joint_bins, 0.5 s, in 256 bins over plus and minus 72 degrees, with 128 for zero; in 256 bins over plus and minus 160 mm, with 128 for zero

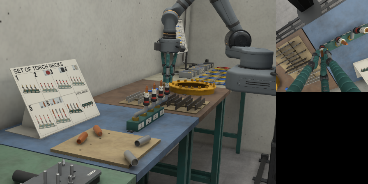R joints 47 -72 23 116 -13 48 -2, 459 19 172, 0 -1 -100, -26 97 0, 17. Torso joints 886. Base. Camera -130 1659 475, 40 -89 -21, -91 -42 3

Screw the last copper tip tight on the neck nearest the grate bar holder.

127 129 127 129 128 127 26 34 128 128 128 128
